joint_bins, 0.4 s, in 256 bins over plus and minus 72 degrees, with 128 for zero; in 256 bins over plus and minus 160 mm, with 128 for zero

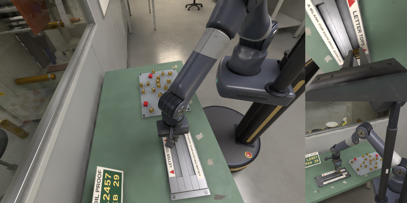R joints -59 58 70 0 51 -55, 335 466 38, 0 1 -100, 92 40 0, 20. Torso joints 527. Base. Camera 280 733 594, 27 -60 -75, -95 -30 -10

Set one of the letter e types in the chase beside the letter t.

128 130 129 128 126 128 0 128 128 128 128
